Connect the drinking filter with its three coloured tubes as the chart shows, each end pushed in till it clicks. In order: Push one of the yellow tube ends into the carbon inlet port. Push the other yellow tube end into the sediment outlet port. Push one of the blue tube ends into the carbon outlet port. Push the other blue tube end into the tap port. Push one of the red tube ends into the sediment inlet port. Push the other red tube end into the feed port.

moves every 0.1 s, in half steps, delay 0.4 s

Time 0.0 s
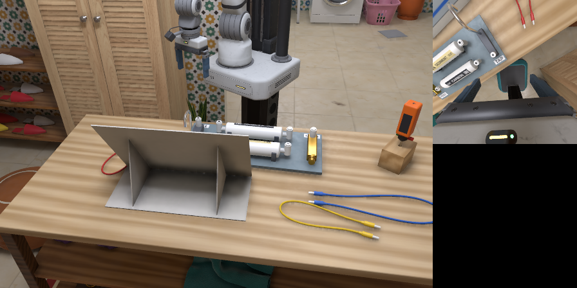C536 R479643557500600500423500564110e513528622

hold
B500500504
B502500514
B504500530
B505500548
R502500498 B506500566
B508501580
R502500498 B509502592
B511502604
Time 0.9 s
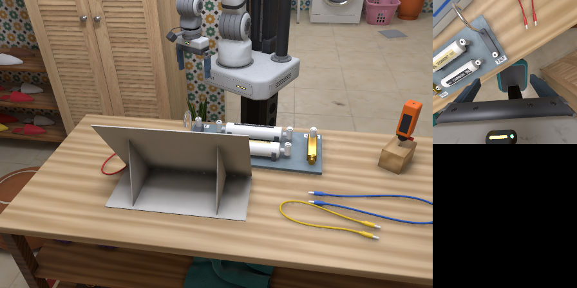C536 R481643555500600500422500562110e513528621

R502500502 B512504609
R502502498500498500500 B511504609
B509503607
B509506600
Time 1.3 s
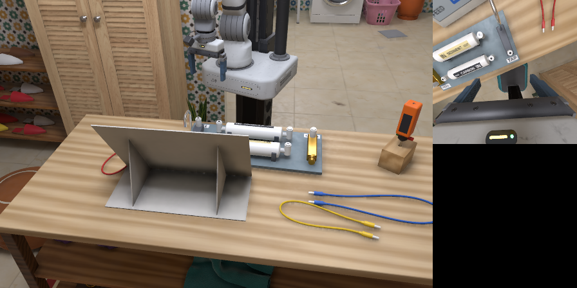C536 R494643547500600500413500549110e515528618

B508508584
R502502494 B504506568
B502507550
R498498502500502500500 B500509530
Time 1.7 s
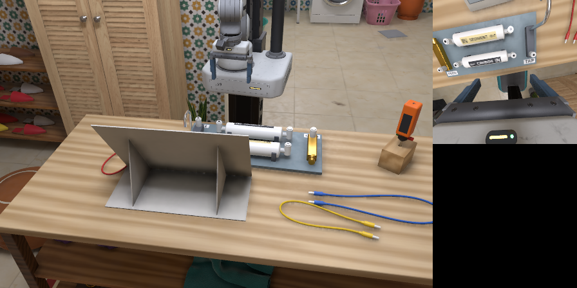C536 R514643539500600499404500527110e519528612

R502504496
R496500502
hold
hold
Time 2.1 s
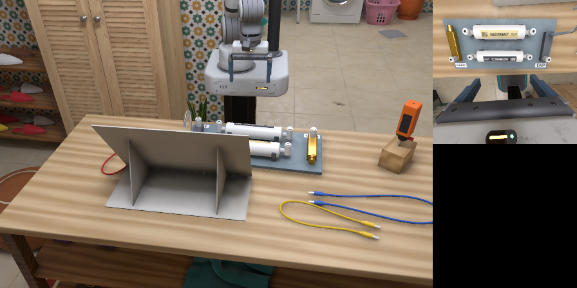C536 R528643535500600500401500513110e522528608

R500500498
hold
hold
hold
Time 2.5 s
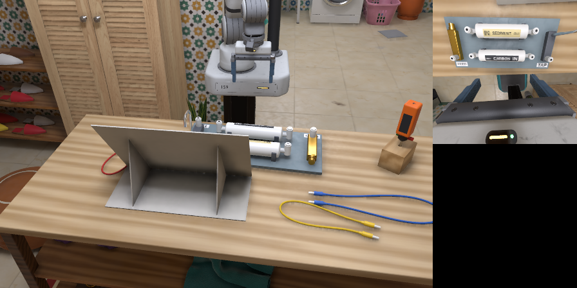C536 R529643536499600500401499512110e523528608

hold
hold
R502496498498508498460 B500500500
R504492494498516496460
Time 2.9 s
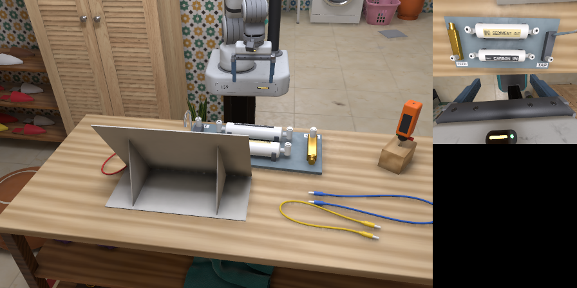C536 R529643536499600500401499512110e523528609

R512486482498526494460
R522486468498532492460
R532490454498536490460
R540494444498538488460
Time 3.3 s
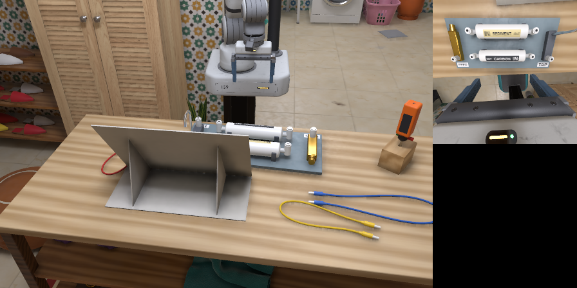C536 R530643535500600499401500516110e523528609

R546498434500538488460
R550500426502536488460
R554504420502536488500
R556506416502536488500
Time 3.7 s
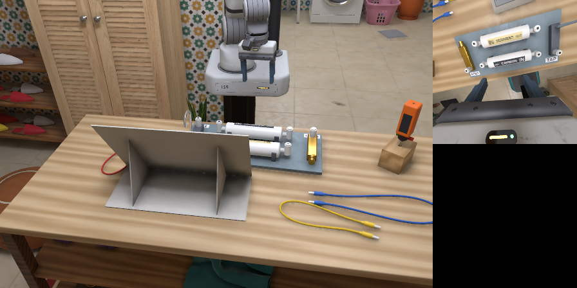C536 R534641528506600497408506538074e523528606

R558510414502538486500
R560512410502536486500
R562514408502536486500
R562516408502536486500
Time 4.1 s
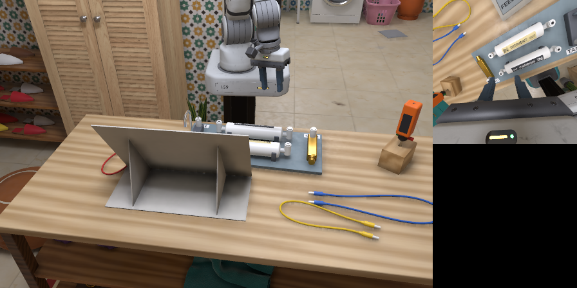C536 R545641513513599496421513560038e525531594

R562520408502536484500
R562522406502536484500
R562522406504536484500
R562524406504534484500
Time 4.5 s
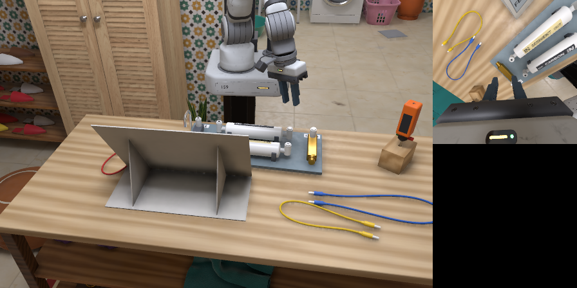C536 R557643495520598494441517579030e530537578

R562528408504534484500
R562532408504534482500
R562534408504536482500
R560536410504534482500
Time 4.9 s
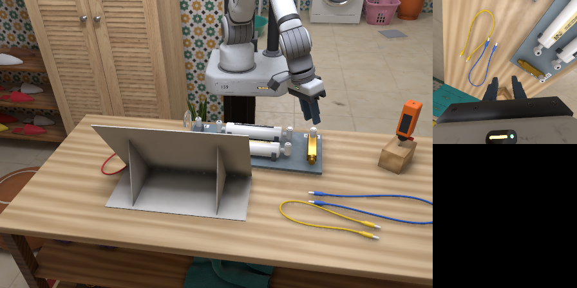C536 R569648475529595490465520591030e534547563

R558540412504534480500
R556544416504534480500
R554550418506534480500
R552554424506532478500
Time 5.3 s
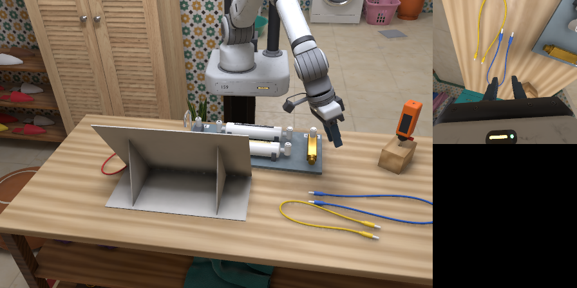C536 R580654459536592487487519597030e539561549

R546562430508532478500
R540566438510530478500
R532566452510528482500
R522562466508522484500
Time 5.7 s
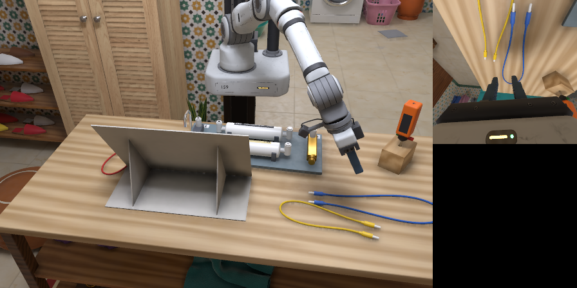C536 R591662442544588481512515598030e544579537

R512550480506514490500
R504542490504508494500
R502528496
R500514498
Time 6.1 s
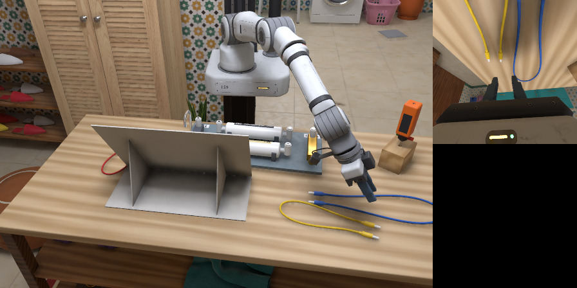C536 R600677428552582477536504593030e547601529

hold
R500500500
hold
hold
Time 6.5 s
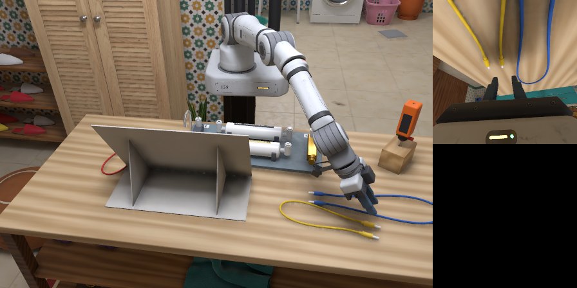C536 R601685426554581476541500591030e547611527

R496518498500504500500
R494538494498506500500
R494554494
R498554496500502500500
R500544498
R500530500
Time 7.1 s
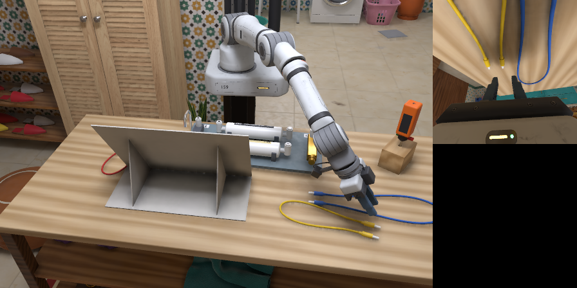C536 R601686426554581475542500591030e547612527

R500516500
R500508500
hold
hold
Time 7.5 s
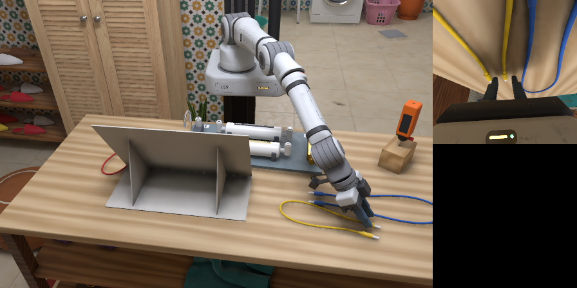C536 R600696425553581474544500590030e547620526

R500500502500500500470
hold
hold
hold
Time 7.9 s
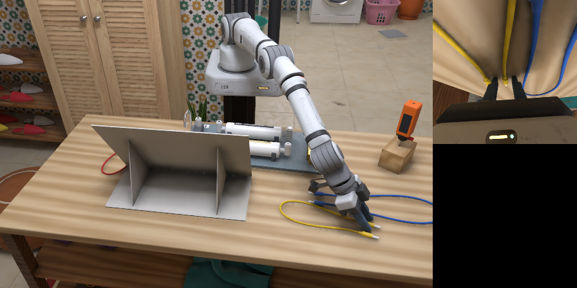C536 R600699425553581474544500590030e547622526

hold
hold
hold
hold
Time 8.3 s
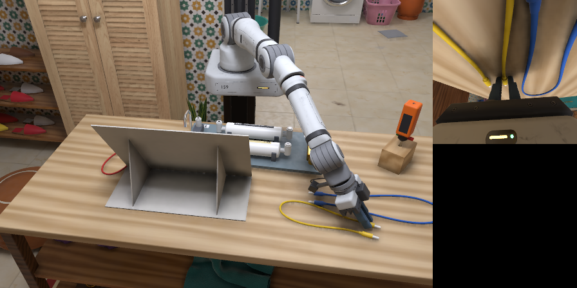C536 R600699425553581474544500590012e547621526

R492480506502502500500
R482458512504502500500
R470424522506502504500
R464410532508502508500
R460402540510502512500
R456406548510502514500
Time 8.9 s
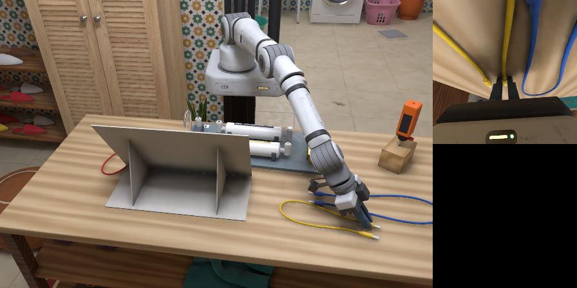C536 R600698425553581474544500590011e547620526

R452410554510502516500
R452412562510500518500
R450418568510500520500
R450422572510500524500
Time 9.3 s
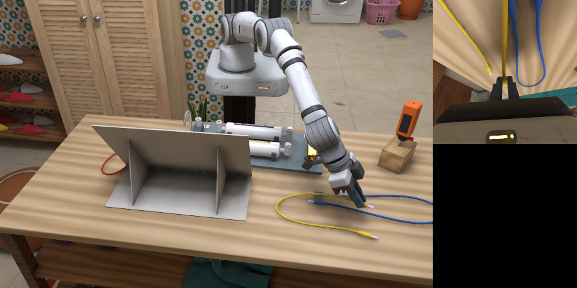C536 R593682431549584477546498589011e544599529

R448428576512502526500
R446434582512502526500
R442442586510502528500
R442446588510500530500
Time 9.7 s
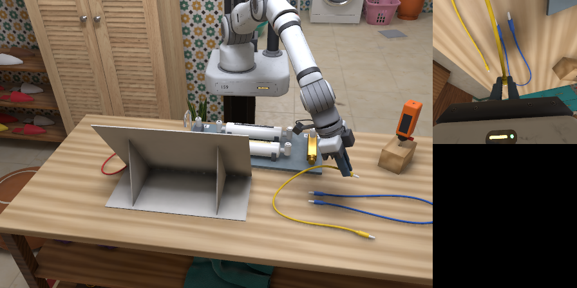C536 R584664443539590482547497588011e542577538

R440452592510502532500
R438460594512502534500
R434468598512502534500
R432474596510502536500
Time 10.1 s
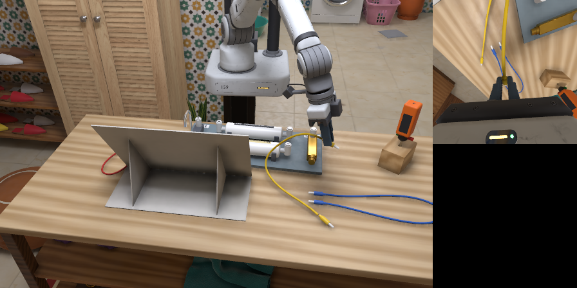C536 R573651459523597488548500588011e540560550

R428482596510502538500
R426490596512502540500
R424500594512502540500
R424508592512502540500
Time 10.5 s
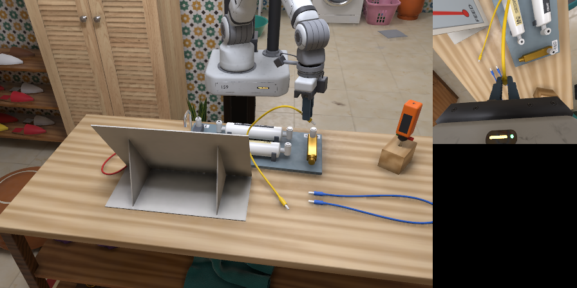C536 R561643478501600495549504587011e538548564

R422516588514502540500
R422522582516502538500
R422532576518502538500
R420538570518500538500
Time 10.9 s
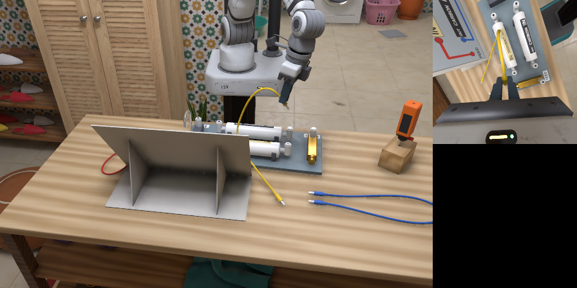C536 R547641498476597502548510587011e536540575

R420546566520500536500
R420554560522502534500
R420560554524504532500
R422564548524506528500
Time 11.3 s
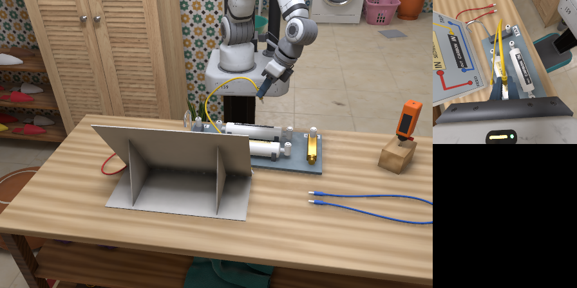C536 R531645515452587512546513588011e536538579

R430560540522508520500
R442554530520510514500
R458542520514510508500
R470532514510508504500
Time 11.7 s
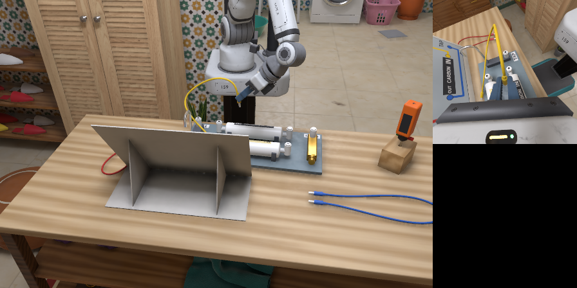C536 R515655528434571524544510589011e537543570

R482518510
R490510506502502500500
hold
hold
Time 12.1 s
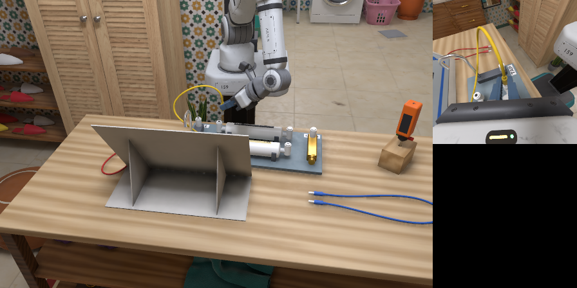C536 R503667534429559538549502587011e535552558

hold
R498506500500500498500
R498512500
R498518500500500498500
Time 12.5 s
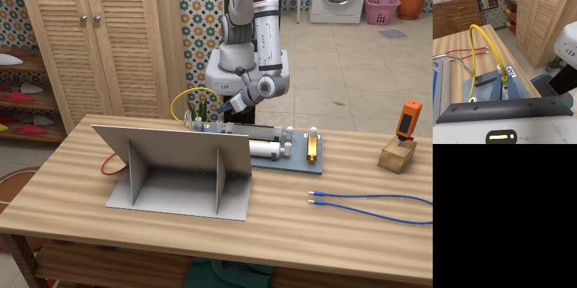C536 R501669536430558541551501586011e534554555

R500520500
R500518500
R500516500
R500514500
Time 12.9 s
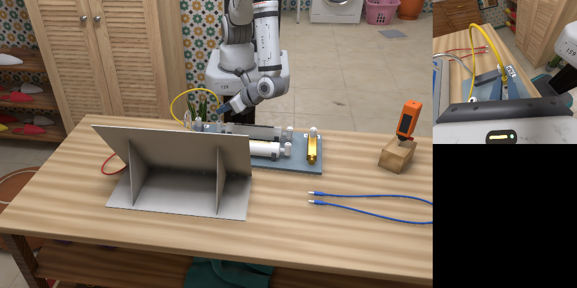C536 R500671536430558541551500586011e534554555

R500514500
R500516500
R498520500
R498520500
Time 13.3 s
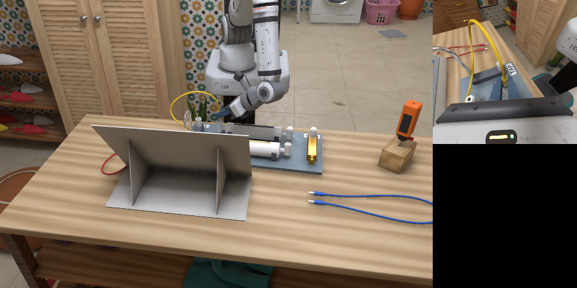C536 R500674535430559541551500586011e534557552

R498522500500500498500
R498520500
hold
hold
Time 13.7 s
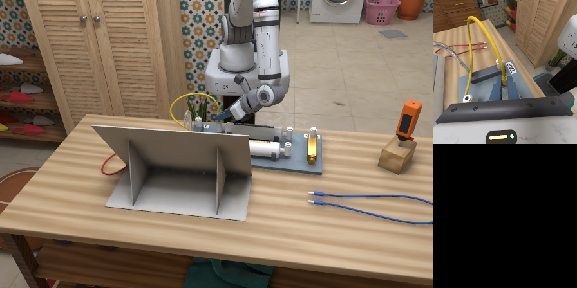C536 R500677536430558541551500586011e535559550

hold
hold
R498506500
R498500500
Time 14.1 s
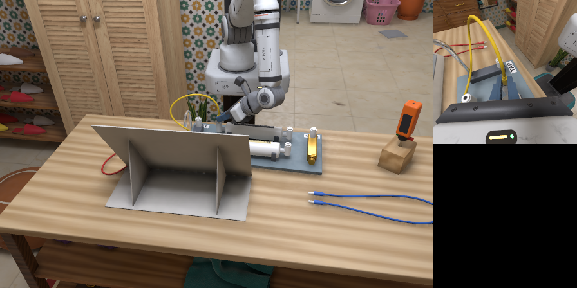C536 R500678536430557542551500586011e535560549

R498498500
hold
hold
R500498500500500500519
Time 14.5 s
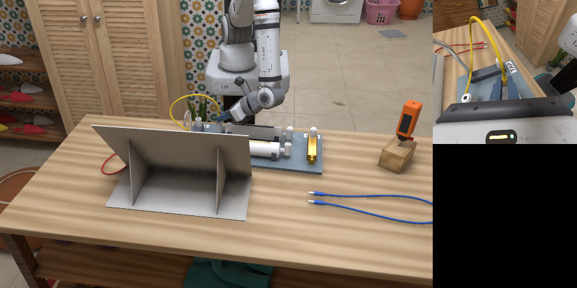C536 R500678536430558542551500586011e535560549

hold
hold
hold
hold
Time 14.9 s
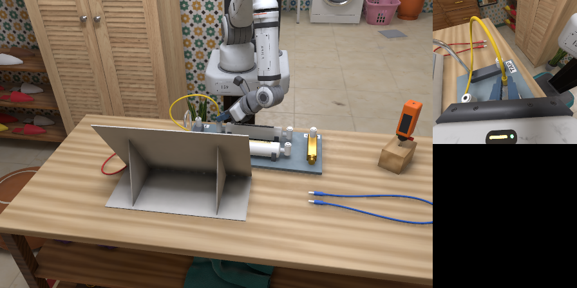C536 R500678536431559542551499586011e534559550

hold
R508492494496498500500
R522478484492494498500
R536460466486492494500
R548448450478492490500
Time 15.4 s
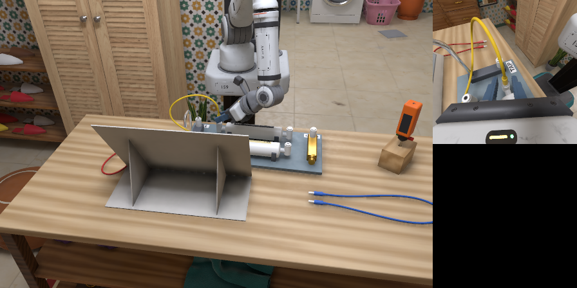C536 R500678535431559542551499586030e534559550

R548446438472498482500
R542454438472504476500
R528466440474510470500
R520474440476512468500
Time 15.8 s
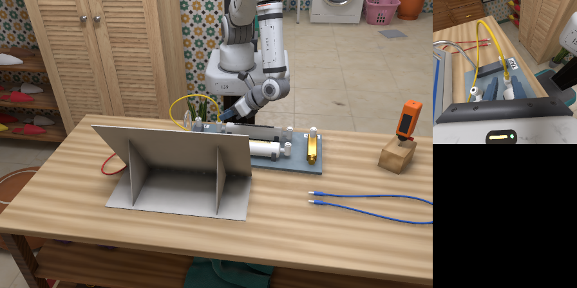C536 R505672531431563534548504588030e536555554

R514480438476512468500
R508486440476512468500
R502494440478514468500
R498498440478516468500
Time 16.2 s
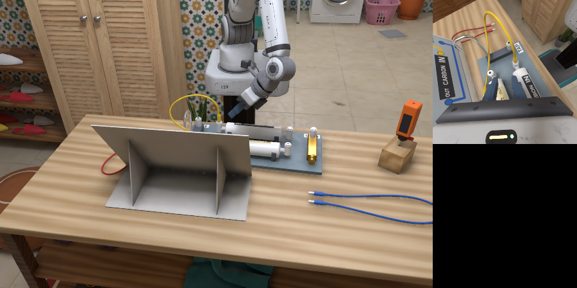C536 R513664518444580523552512584030e535547563

R492508438478516470500
R486516440478516470500
R478532444480518470500
R472548446480520468500
